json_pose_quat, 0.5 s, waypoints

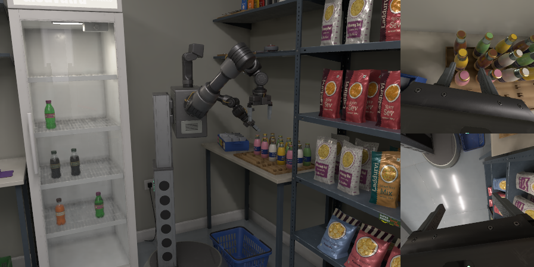R 398 -289 1203, -1 0 -100, 96 28 -1, 110. L 616 435 997, 71 1 -70, 2 -100 0, 52. Base. Camera -184 -2096 1499, 14 97 -20, 99 -15 -2
{"right": {"position": [0.398, -0.289, 1.203], "rotation": [0.003, -0.600, -0.800, 0.002], "gripper": 0.110}, "left": {"position": [0.616, 0.435, 0.997], "rotation": [0.003, -0.923, -0.008, -0.384], "gripper": 0.052}, "base": [0.000, 0.000, 0.000]}

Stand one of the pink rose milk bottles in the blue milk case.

{"left": {"position": [0.617, 0.435, 0.951], "rotation": [0.002, -0.924, -0.007, -0.383]}}
